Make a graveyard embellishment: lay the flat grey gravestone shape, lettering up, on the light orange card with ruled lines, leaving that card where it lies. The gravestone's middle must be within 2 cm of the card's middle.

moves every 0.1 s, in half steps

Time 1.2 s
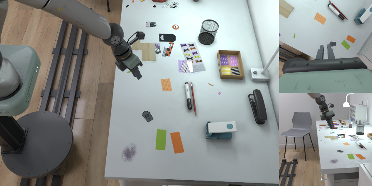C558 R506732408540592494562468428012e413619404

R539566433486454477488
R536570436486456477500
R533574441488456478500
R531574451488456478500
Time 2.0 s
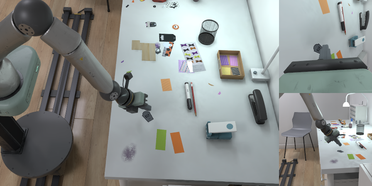C558 R517760389564576512576438483000e434637391

R502516496499492496500
R501506501
hold
R500500500
hold
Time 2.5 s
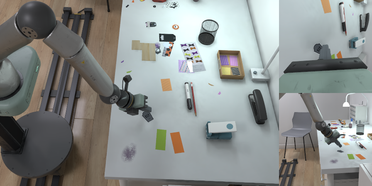C558 R517761389565575513576437484000e435639390

hold
R503514500500490500500
R510538499500476500500
R510544496500476500500
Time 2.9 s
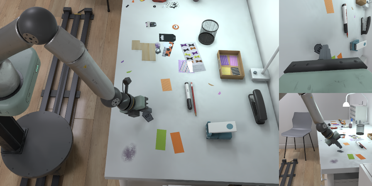C558 R518764389564575517577437489000e437642385

R504530499
R493514498
R480510497
R459510489
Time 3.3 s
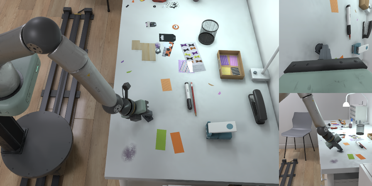C558 R519768388563574522577436495000e438645382

R444510481
R431510474
R420510471
R415510471
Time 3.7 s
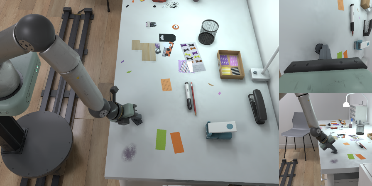C558 R505768383564573522576435495000e435641381

R415510471
R417510471
R423510471
R436510476
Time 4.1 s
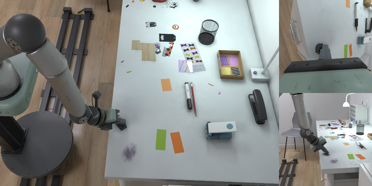C558 R489768378564573522576435495000e430638377

R450510482
R464510488
R476510492
R485510495
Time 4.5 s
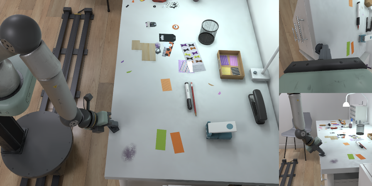C558 R483768375564573522576435495000e428637375

hold
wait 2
R490510498
R492508500
R490496501
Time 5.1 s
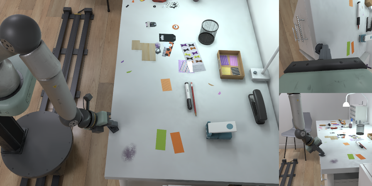C558 R482768375564573522576435495000e428637375

R489484500498500504510
R490478498496502493506
R484480498493504481509
R475482496492504474500
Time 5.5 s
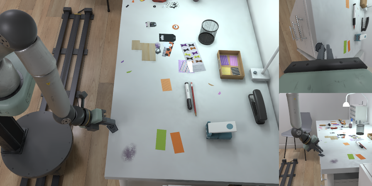C558 R479764375570569519570429496015e426635377

R469484493491504470522
R469488493490504469500
R470494495490504469514
R476502498490502469500
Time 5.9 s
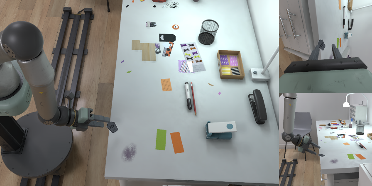C558 R472762374585551512552414501043e430640372

R482510498491502470509
R490518498494502473500
R500522500498500477500
R503516500500500486500
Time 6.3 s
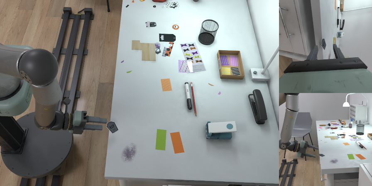C558 R470766374593535510535406503052e437656363

R504506502
hold
hold
hold
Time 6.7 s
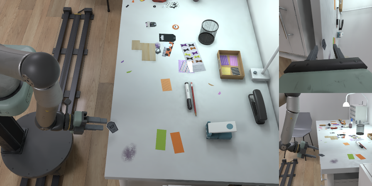C558 R471766374594534509534406503052e438658362

R511500500
R524502499
R524504502
R517504503
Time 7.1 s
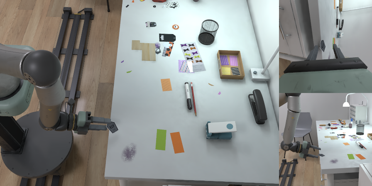C558 R475766374593534510534406503052e439658364

hold
R503500500
R500500500500500500460
R500500500500500500460
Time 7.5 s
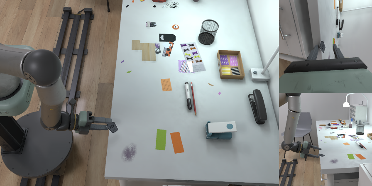C558 R476767374593534510534406503034e439658364

R499500499500500500460
R499500499500500500481
R500500500
hold
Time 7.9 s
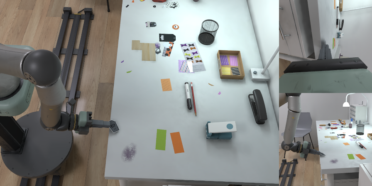C558 R476767374593534510534406503000e439658364

R504498502
R514490509498500507500
R529480519498500516500
R546474537498500521500
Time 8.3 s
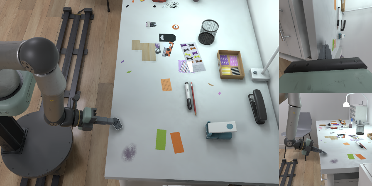C558 R480764377591541509541409504000e437651369

R557474548498500524500
R565476557498500524500
R569480561497500523500
R570484566498500521500
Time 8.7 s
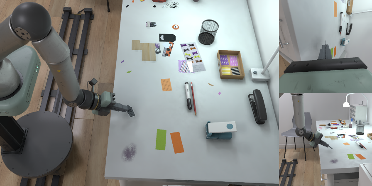C558 R495759390582557508556418506000e433637387

R570488568500500517500
R570490568
R573492569
R573498569499500501500
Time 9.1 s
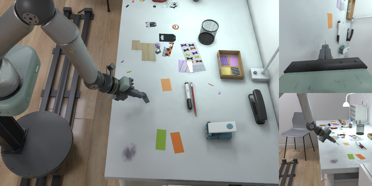C558 R511757406579561508561421506000e434635399

R573502569
R572506570
R569510567e529532542
R561516558
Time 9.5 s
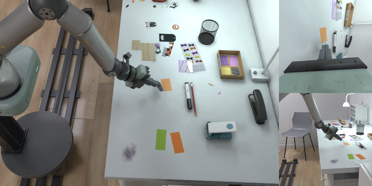C558 R527759421578562508561421506000e439641410

R551518545
R535516531
R521512519
R508508509
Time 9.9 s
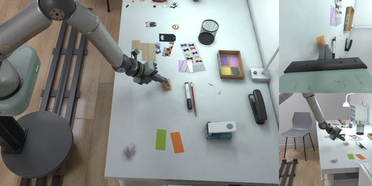C558 R533762428578562508561421507000e443647416

hold
hold
hold
R501506499
R501510499500500500512
